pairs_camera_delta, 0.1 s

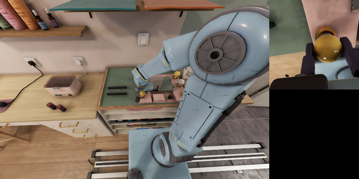R 32 20 611, -1 50 86, 100 -3 3, 42. Base. Camera 576, 0 -62 -79

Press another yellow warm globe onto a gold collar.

position x=+0 y=+3 z=+4 grip=-10
